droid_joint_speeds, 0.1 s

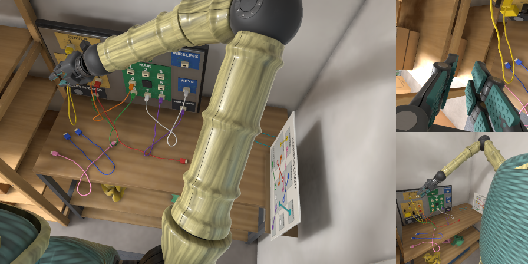R joints 139 26 34 118 -118 0 144, 736 24 1211, 42 65 -64, -23 -61 -76, 23. Torso joints 761. Camera 33 -214 1954, 49 -17 -85, -21 -98 8

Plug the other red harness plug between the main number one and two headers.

[0.01, -0.02, 0.02, 0.02, 0.03, -0.03, 0.00, 0.79, 0.001]
